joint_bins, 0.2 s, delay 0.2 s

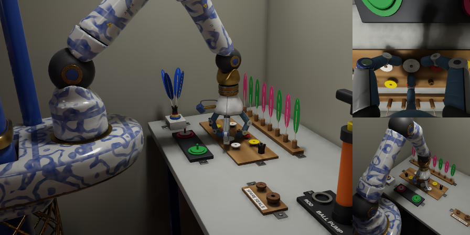R joints 7 40 5 110 -7 30 -49, 494 -20 16, -1 0 -100, 60 80 -1, 44, tips 0 -30 132, 26 15 132, -26 15 132. Torso joints 533. Base. Camera -19 -911 475, 34 88 -35, 92 -38 -6

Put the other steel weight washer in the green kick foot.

128 128 128 128 128 128 128 66 128 130 128 126 127 128 130 127 128 128 128 128 128
